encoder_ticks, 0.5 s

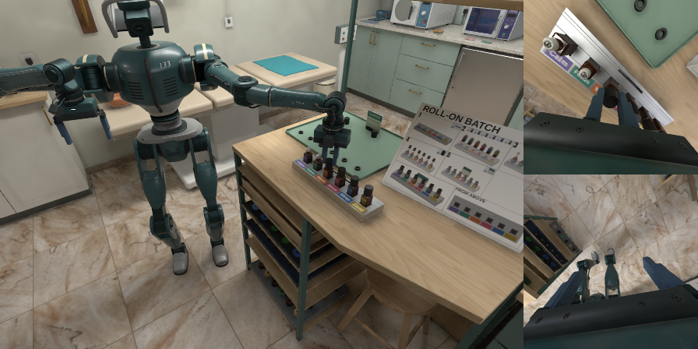R joints 113 53 -91 120 -70 98 -112, 366 -199 232, 0 0 -100, 0 -100 0, 110. L joints 89 14 91 44 90 88 82, 524 569 100, 0 1 -100, 64 77 1, 24. Torso joints 441. Base. Camera 1310 172 685, -79 16 -60, 22 97 -4
3329,2656,1009,3411,1253,3160,769,110,3065,2204,3081,2551,3069,3053,2982,24,441,0,0,2048

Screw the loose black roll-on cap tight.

3314,2658,1017,3415,1244,3161,772,110,3043,2204,3048,2550,3112,3067,2200,0,445,0,0,2048
